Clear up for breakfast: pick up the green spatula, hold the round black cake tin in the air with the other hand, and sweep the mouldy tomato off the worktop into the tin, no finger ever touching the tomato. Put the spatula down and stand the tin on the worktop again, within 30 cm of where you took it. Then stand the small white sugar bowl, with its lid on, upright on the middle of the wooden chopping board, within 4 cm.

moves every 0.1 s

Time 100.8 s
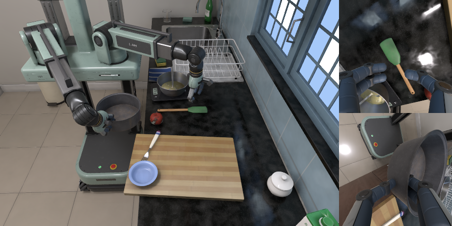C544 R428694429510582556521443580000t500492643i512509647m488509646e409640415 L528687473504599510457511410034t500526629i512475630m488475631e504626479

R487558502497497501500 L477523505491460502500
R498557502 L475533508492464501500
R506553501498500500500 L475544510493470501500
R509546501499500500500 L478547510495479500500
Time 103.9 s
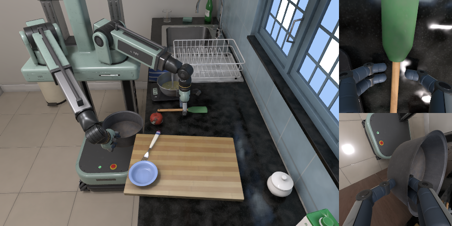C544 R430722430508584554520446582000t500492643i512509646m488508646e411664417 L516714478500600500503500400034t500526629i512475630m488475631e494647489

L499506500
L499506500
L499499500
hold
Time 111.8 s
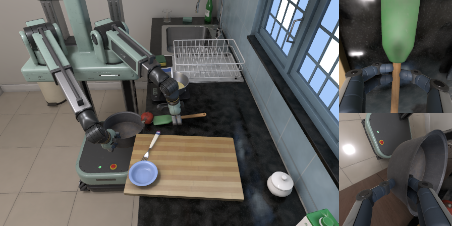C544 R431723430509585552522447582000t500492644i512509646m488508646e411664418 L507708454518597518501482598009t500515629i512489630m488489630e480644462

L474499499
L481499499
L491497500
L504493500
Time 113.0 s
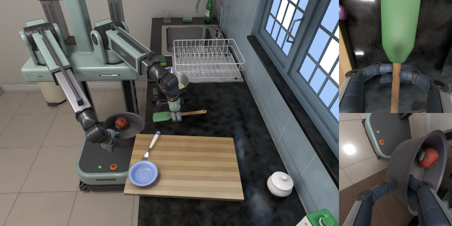C544 R431723430509585552522447582000t500491644i512509646m488508646e411664418 L508702454517597518501482598009t500515629i512489630m488489630e480639462

L512492506499500500500
L524487513498500501500
L539486524497499502500
R499495500 L548490532497499503500
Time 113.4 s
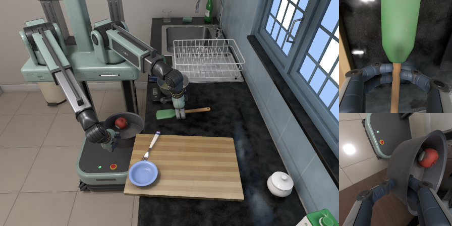C544 R431723430509585552522447582000t500491644i512509646m488508646e411664418 L514699457516597516501484599009t500515629i512489630m488489630e486637465

R496485500 L553495539496499504500
R493471500 L555498542496499504500
R489454501502501500500 L554500545496499504500
R488442503502502500500 L553501546496499503500
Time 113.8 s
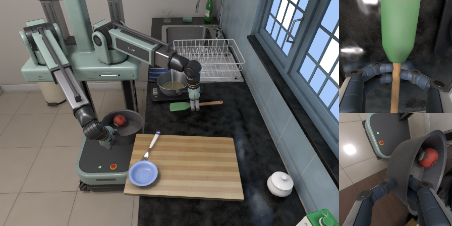C544 R429716430510585552522448582000t500491644i512509646m488508646e409658419 L532699470511599512500488599009t500515629i512489630m488489630e503636476

R493435507504505500500 L552501548497499503500
R504436511505509500500 L551501548497499503500
R523445514505513499500 L551501549497499503500
R541457514505516498500 L550502550496499503500
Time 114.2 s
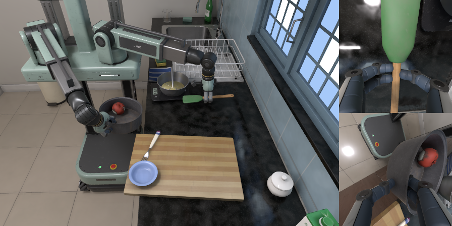C544 R430697433514584552529446579000t500491644i512509646m488508646e407642422 L549700486507599508500492600009t500515629i512489630m488489630e521636489

R555469513504518497500 L549503551496499503500
R562478512503519497500 L547504551496499503500
R565483512503519497500 L546507552497499503500
R566487512503519497500 L544511551497499503500
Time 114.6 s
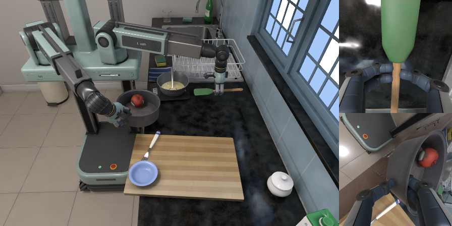C544 R449689437526583550543444571000t500491644i512509646m488508646e417636426 L565701502503600503499497600009t500515629i512489630m488489630e538638505

R567489512503519497500 L539519546497499502500
R567492512503518497500 L533527539497499502500
R567493514502518497500 L523531528
R566495516502518497500 L515530518
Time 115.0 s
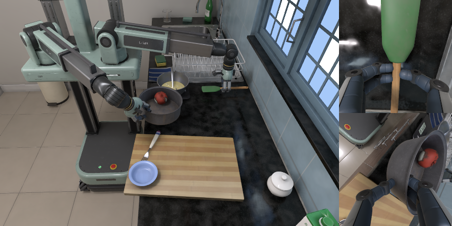C544 R472686441537582544556443560000t500491644i512509646m488508646e431635432 L577709516500600500498500600009t500515629i512489630m488489630e551645517

R566497519502517497500 L507521508
R565498521502517497500 L502510503
R564500525502516497500
R562502529502515497500
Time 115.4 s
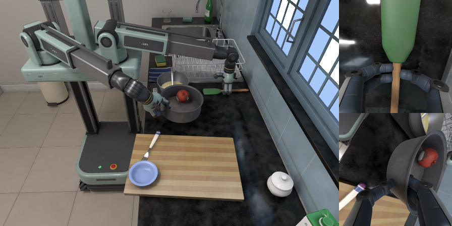C544 R494686448545581537565442548000t500491644i512509646m488508646e446635440 L579715518500600500498500600009t500515629i512489630m488489630e553649519

R560505533502514497500 L499498500
R558508536502513497500
R555513538501512497500
R552518538501511497500 Lm500516490
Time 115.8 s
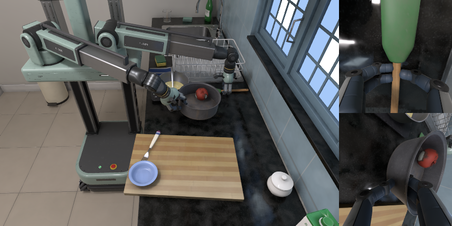C544 R513689459551580531571440537000t500491644i512509646m488508646e460638453 L579715518500600500498500600009t500515629i512489630m488489630e553649519

R544527534501509498500
R535533528501508498500
R522536518
R512533511
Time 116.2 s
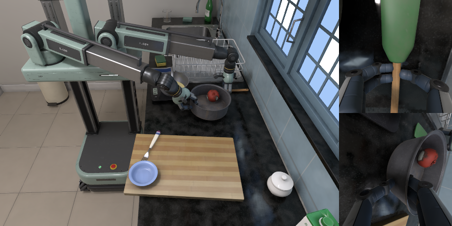C544 R527699469554580526574440530000t500491644i512509646m488508646e471647463 L579715518500600500498500600009t500515629i512489630m488489630e553649519

R504522504
hold
hold
hold
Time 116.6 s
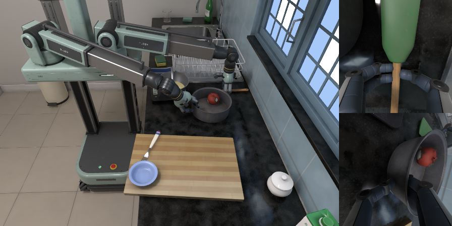C544 R528705470555580525574440530000t500491644i512509646m488508646e472652464 L578715518500600500498500600009t500515629i512489630m488489630e553649519

hold
R499498499502500500500
hold
hold
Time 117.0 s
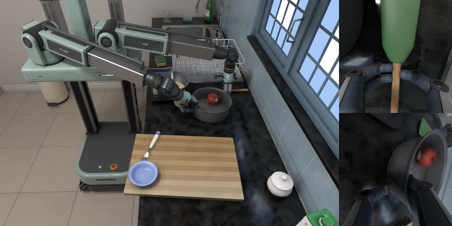C544 R528705470554580526575440529000t500491644i512509646m488508646e472651464 L579715518500600500498500600009t500515629i512489630m488489630e553649519

hold
R499498499502500500500
hold
hold
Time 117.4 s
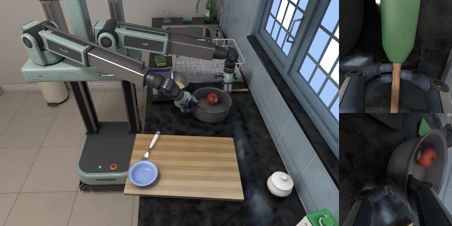C544 R528705470553580526575441529000t500491644i512508646m488508646e472651464 L578715518500600500498500600009t500515629i512489630m488489630e553649519

hold
R499498499502500500500
hold
hold
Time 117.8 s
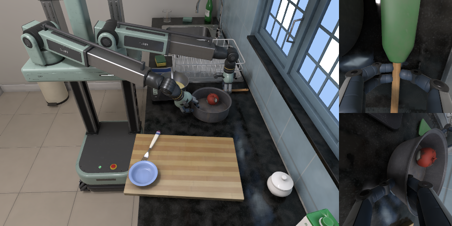C544 R528704470553581527576441529000t500491644i512508646m488508646e473651463 L579715518500600500498500600009t500515629i512489630m488489630e553649519

R499498500501500499500
hold
R499499500499500499500t500512495i500483490m500485492 Lt500491496i500509495m500509495
Rt500501499i500498499m500498499 Lt500499500i500501500m500501500
Rt500498500i500502500m500502500 Lt500502500i500498500m500498500
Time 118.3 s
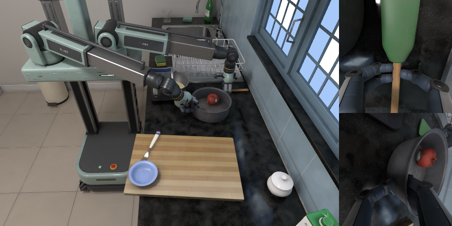C544 R528704470553581526575441529001t500491644i512509646m488509646e473651464 L578715518500600500498500600011t500516630i512489630m488489630e553649519

Rt500496500i500504500m500504500 Lt500503499i500496500m500496500
Rt500490501i500509500m500509500 Lt500507500i500491499m500491499
Rt500487501i500511500m500512500 Lt500507501i500491500m500491500
Rt500490501i500509500m500509500 Lt500503500i500494500m500494500
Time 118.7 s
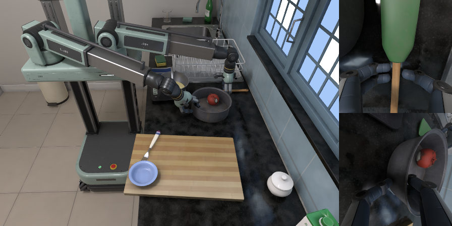C544 R528704470553581526575441529017t500482645i512517647m488517647e472651464 L578715518500600500498500600024t500522630i512481630m488481630e553649519

Rt500495500i500504500m500505500
Rt500499500m500501500
Lt500499500
hold
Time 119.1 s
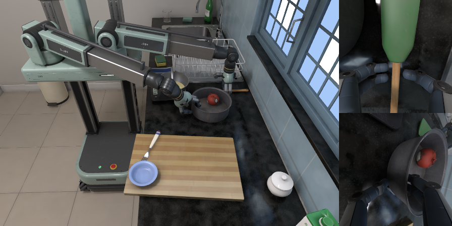C544 R528704470553580526575441529027t500477645i512521647m488521647e472651464 L578715518500600500498500600026t500523629i512479630m488479630e553649519

hold
hold
R499492499498500497500 L500484499500499500500t500507500i500493500m500493500
R498484499497501497500 L501468497500497501500
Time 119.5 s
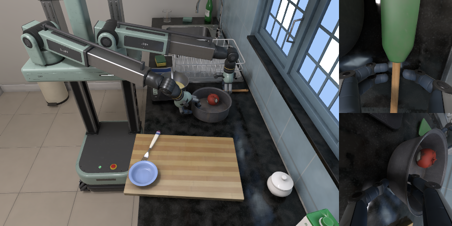C544 R528704470554580526575440529027t500477645i512521647m488521647e472651464 L579714518500600500497500600028t500523629i512478630m488478630e553649519

R496474498 L505451493499493502500
R494468497 L508443488499488504500
R490463494500501500500 L511445484498484506500
R484463491500502500500 L512452480497481507500
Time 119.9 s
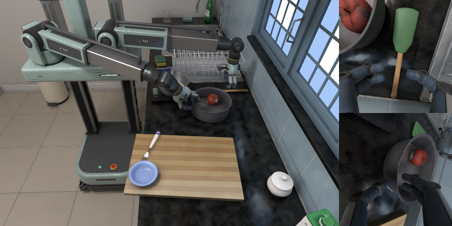C544 R526695469555580524574440530027t500477645i512521647m488521647e470644465 L581698515497600498486501599040t500529629i512472630m488472630e558635517

R478466487500504500500 L512462477496479508500
R472472484500505500500 L511470475495478508500
R467479481500505500500 L509475474494478509500
R464486479500506500500 L507478473494478508500
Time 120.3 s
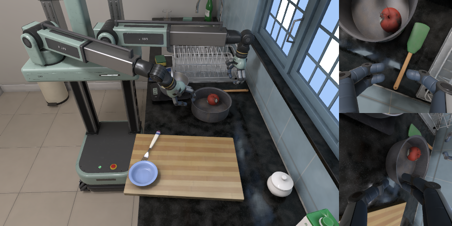C544 R519686465557580521575440526027t500477645i512521647m488521647e461635463 L585687507489599492463504593040t500529629i512472630m488472630e566627514

R462491479500506500500 L503480471493478508500
R462493478500507500500 L500481468492479508500
R462495478500507500500 L497481465491479508500
R462497477500507500500 L494482462490480508500
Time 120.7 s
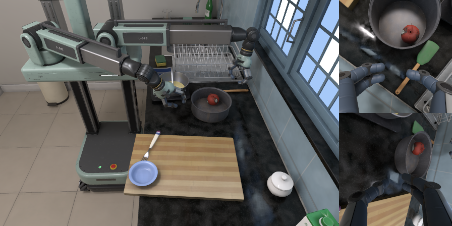C544 R507683458558580517577440521027t500477645i512521647m488521647e449633460 L585681497483597480441506581040t500529629i512472630m488472630e570623512

R462498477500507500500 L492482459489480508500
R461499477500507500500 L490483457489480508500
R461499478500507500500 L490482455488480508500
R462500477500507500500 L490483454488481508500
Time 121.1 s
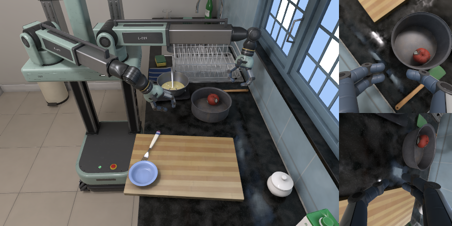C544 R494683450559580512578440515027t500477645i512521647m488521647e437633457 L583676483481592465424509564040t500529629i512472630m488472630e569621508

R462500477500507500500 L491483451487481508500
R462501477500508500500 L491483450487481509500
R462501477500508500500 L492483448487481509500
R462501478500508500500 L492483447486481508500
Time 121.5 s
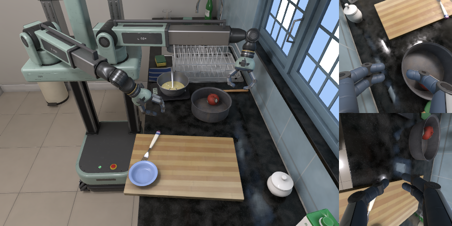C544 R482683443560580507579439508027t500477645i512521647m488521647e425633454 L580670467482584448411509545040t500529629i512472630m488472630e566620502

R462501477500508500500 L493483445486482507500
R462502477500508500500 L493483445486482507500
R462502477500508500500 L494483443486482506500
R462502477500508500500 L494483443485481505500
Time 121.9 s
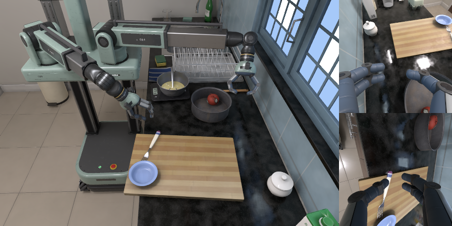C544 R470684436561579502579439501027t500477645i512521647m488521647e415634451 L578665448488573433403506525040t500529629i512472630m488472630e561621495

R462502477500508500500 L494483442485481504500
R462502477500507500500 L494483442485481503500
R462502478500507500500 L494483440485481503500
R462501477500508500500 L494483440485480502500
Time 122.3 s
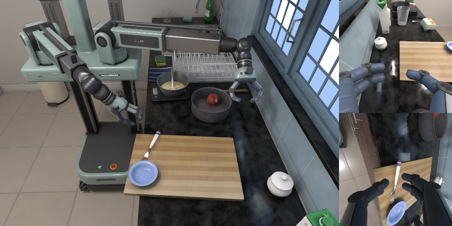C544 R458685428561579497579439494027t500477645i512521647m488521647e404635449 L577660429500561421400504503040t500529629i512472630m488472630e553623485

R462501477500508501500 L495483439485480501500
R462501477500508501500 L495483439485480500500
R462502478500508500500 L494482438485480498500
R462502477500508500500 L494482438486480497500
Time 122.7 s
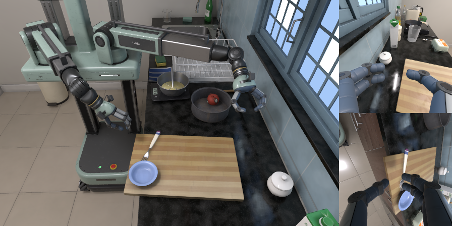C544 R446686421560580491578439487027t500477645i512521647m488521647e394635446 L576654409518547414402502480040t500529629i512472630m488472630e542625472

R462502477500508500500 L494482438486480496500
R463502477500508500500 L495482438486480496500
R464502479500507500500 L495483438486480495500
R466502480500507500500 L495483438487480494500
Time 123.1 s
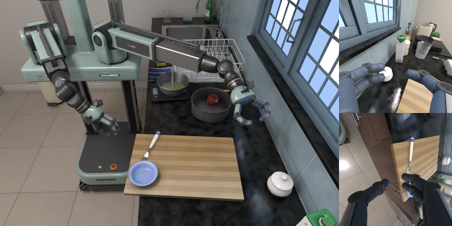C544 R434687413559579486577439480027t500477645i512521647m488521647e385636443 L575649389539533414409501458040t500529629i512472630m488472630e530628455

R470501482500506500500 L495484440488481494500
R473501484500506500500 L495485444489482494500
R478501487500505500500 L496486452491485494500
R481501489500504501500 L496488461492488494500
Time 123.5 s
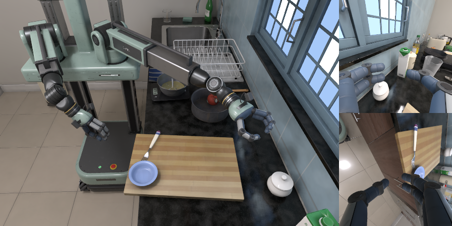C544 R425687408558579482575439475027t500477645i512521647m488521647e378636441 L575644370558520421419500441040t500529629i512472630m488472630e521631435

R487500493 L497491475495492496500
L497495487
L498497495
hold
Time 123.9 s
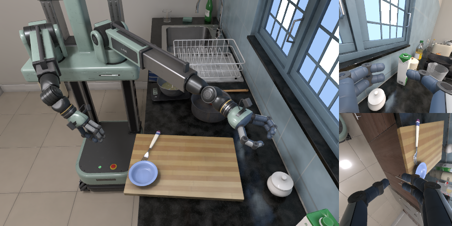C544 R422688406557580481575440473027t500477645i512521647m488521647e376636440 L574642364564514424424500435040t500529629i512472630m488472630e518632428

hold
hold
Lt500496503i500501503m500501503
Lt500483509i500505512m500505511
Lt500464512i500509520m500509520
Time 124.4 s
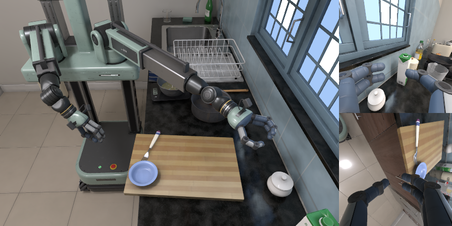C544 R422688406557580481575440473027t500477645i512521647m488521647e376636440 L574642364564514424424500435036t500525633i512472634m488472634e518632428

Lt500449505i500517521m500517521
Lt500443489i500517514m500517514
Lt500459485i500514505
Lt500477488i500510500m500510500
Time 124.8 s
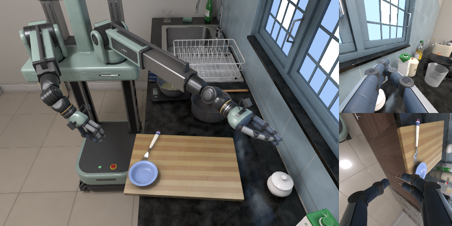C544 R422688406557580481575440473027t500477645i512521647m488521647e376636440 L574642364564514424424500435000t500479643i512477657m488477657e518632428

Li500512498m500512499
Lt500484489
R500501500 L499500500t500484488i500512499m500512499
R500504500e500505501 L499503500t500486489m500511499e500505500
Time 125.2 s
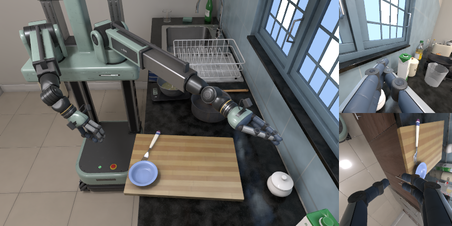C544 R422688406557580481575440473027t500477645i512521647m488521647e376636440 L574642364564514424424500435000t500477642i512476658m488475658e518632428

R500509500e500510501 L499509500t500487489i500512499m500510499e500510500
R499515500e499516501 L499515500t500486488m500510499e500517500
R499521500e499522501 L499521500t500484486i500511499e500522501
R499527500e499528501 L499526500i500512499e501528500
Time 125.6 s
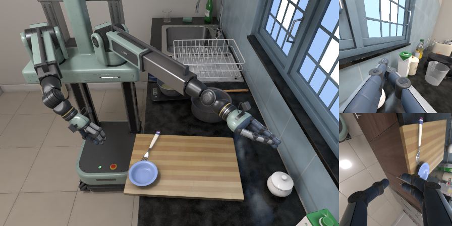C544 R422692406557580481575440473027t500477645i512521647m488521647e376641440 L574646364564514424424500435000t500479643i512476658m488476658e518637428

R499531500e499531501 L500530500t500483484e501531501
R499529500e499530501 L500529500t500482484i500511499m500508499e501530500
R499529500e499530501 L500528500t500484485i500510499e501530501
R499528500e500530501 L499528500t500486487e500530501
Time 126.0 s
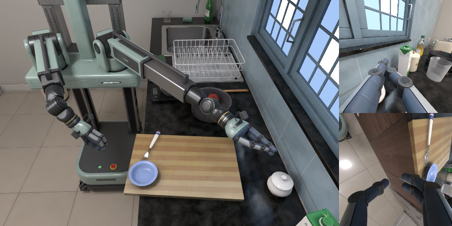C544 R422702406557580481575440473027t500477645i512521647m488521647e376651440 L574656364564514424424500435000t500478642i512475658m488475658e518646428

R499529500e500530501 L499528500t500481482i500510499m500509499e500530501
R500528500e500530501 L499528500t500485485m500509499e500530501
R500528500e500530501 L499528500e500530501
R500528500e500530501 L499528501e500530501
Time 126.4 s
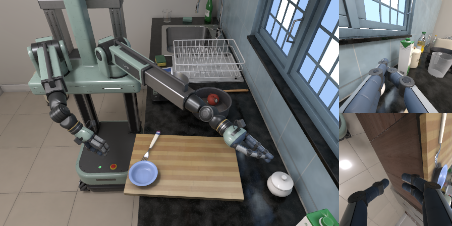C544 R422712406557580481575440473027t500477645i512521647m488521647e376660440 L574666364564514424424500435000t500479641i512476658m488476658e518656428

R499529500e499530501 L499528501t500486486e500530501
R499529500e499530501 L499528500t500485485e500530501
R499529500e499530501 L500528500t500485485e500530500
R499528500e500530501 L499528500t500485485e500530500
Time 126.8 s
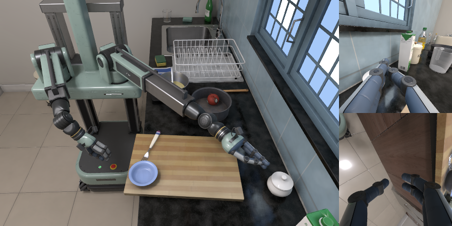C544 R422722406557580481575440473027t500477645i512521647m488521647e376670440 L574676364564514424424500435000t500481641i512477658m488477658e518666428

R500529500e500530501 L499529500t500485485m500507499e500531500
R500530500e500531501 L499530500t500485484e500531500
R500529500e500530501 L499528500t500485485m500507499e501530500
R499529500e499530501 L500528500e501530500
